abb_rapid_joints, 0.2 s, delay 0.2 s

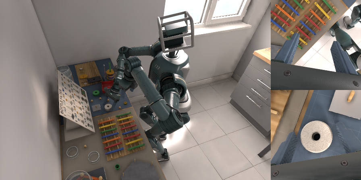R joints 80 13 -101 99 -131 50 50, 461 113 22, 39 48 -79, 77 -63 0, 73. L joints 150 72 -105 120 -53 106 14, 303 287 342, 13 -11 -99, -64 -77 0, 59. Torso joints 332. Base. Camera 268 934 979, -1 -72 -69, -100 0 2
T_ROB_R: MoveAbsJ [80.1,12.7,-101.2,98.6,-130.6,50.4,50.4], vmax, fine, tool0;
T_ROB_R: g_MoveTo 73.0;
T_ROB_L: MoveAbsJ [149.9,71.9,-105.2,120.1,-53.5,106.5,14.3], vmax, fine, tool0;
T_ROB_L: g_MoveTo 59.2;
Set_torso [332.2];
Set_base [0.0,0.0,0.0];

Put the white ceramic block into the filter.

T_ROB_R: MoveAbsJ [79.8,12.5,-101.2,98.6,-131.4,50.8,51.2], vmax, fine, tool0;
T_ROB_R: g_MoveTo 51.0;
T_ROB_L: g_MoveTo 58.9;
Set_base [0.3,-0.1,0.0];
